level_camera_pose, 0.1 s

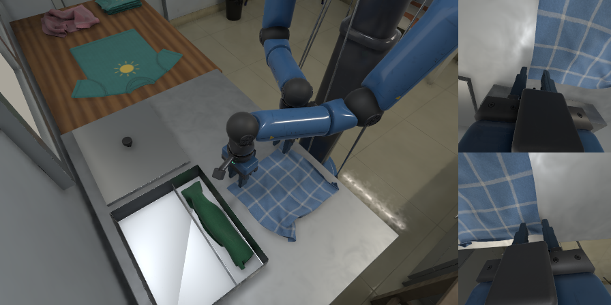R 186 690 529, 0 100 0, -65 1 76, 32. L 41 689 404, 0 100 -1, 65 -1 -76, 32. Base. Camera 729, 2 81 58, 100 -2 0
R546672382500600500435501576032 L510672351500600499565499424032 B500500500

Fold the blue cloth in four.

R547673382500600500435500576032 L511672351500600499566500425032
